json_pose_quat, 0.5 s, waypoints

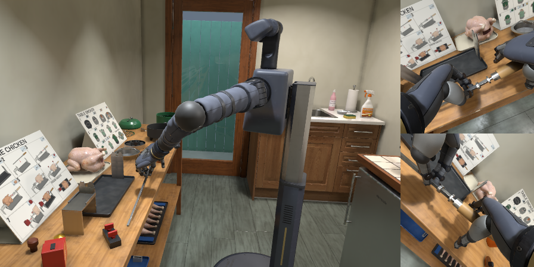R 548 173 72, 23 -6 -97, 83 54 16, 93, tips 15 -8 124, 21 100 126, 4 101 126, -12 102 122, -28 101 104. L 500 298 84, 11 -32 -94, -95 -32 0, 2, tips 14 -35 124, 23 -51 125, 5 -51 124, -10 -43 56, -22 -42 51. Base. Camera -153 1312 613, 35 -90 -27, -93 -38 4
{"right": {"position": [0.548, 0.173, 0.072], "rotation": [0.115, 0.481, 0.869, 0.027], "gripper": 0.093, "thumb": [0.015, -0.008, 0.124], "index": [0.021, 0.100, 0.126], "middle": [0.004, 0.101, 0.126], "ring": [-0.012, 0.102, 0.122], "little": [-0.028, 0.101, 0.104]}, "left": {"position": [0.500, 0.298, 0.084], "rotation": [0.100, 0.800, -0.574, 0.142], "gripper": 0.002, "thumb": [0.014, -0.035, 0.124], "index": [0.023, -0.051, 0.125], "middle": [0.005, -0.051, 0.124], "ring": [-0.010, -0.043, 0.056], "little": [-0.022, -0.042, 0.051]}, "base": [0.000, 0.000, 0.000]}

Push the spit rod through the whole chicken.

{"right": {"position": [0.547, 0.172, 0.068], "thumb": [0.015, -0.007, 0.125], "index": [0.021, 0.101, 0.126]}, "left": {"position": [0.499, 0.301, 0.093], "rotation": [0.109, 0.798, -0.572, 0.156], "gripper": 0.000, "thumb": [0.020, -0.070, 0.105], "index": [0.018, -0.031, 0.115], "middle": [0.005, -0.035, 0.114], "ring": [-0.010, -0.042, 0.056], "little": [-0.021, -0.041, 0.051]}}
